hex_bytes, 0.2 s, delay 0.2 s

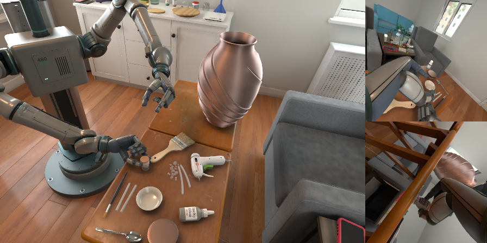R -106 621 496, 74 10 -66, 66 0 75, 7, tips 15 28 122, 15 66 123, 6 33 80, -9 30 72, -17 31 63. L -78 436 576, -50 44 -75, -83 1 56, 21, tips 15 -20 122, 15 -75 123, 6 -36 87, -8 -32 78, -18 -32 70. Camera 661, 4 65 76, 100 -5 0

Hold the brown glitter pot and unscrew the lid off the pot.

7E67FF7FD800800800FFF7FE7928347F58738278077FA7E18017F87E5800800800800800800800800800C6E800800800800800800800800800800800800800800800
